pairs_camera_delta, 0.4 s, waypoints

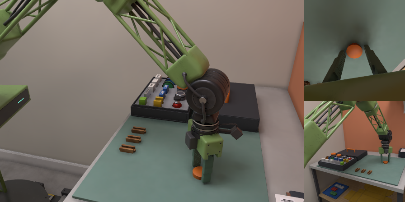R 133 193 724, 1 90 44, 24 43 -87, 54. Base. Camera 1332, -1 -90 -44

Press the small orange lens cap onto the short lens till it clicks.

position x=+0 y=+4 z=+2 rotation rx=+0.0 ry=+0.0 rz=-0.1 | base forward=+0 left=+0 turn_left=+0.0
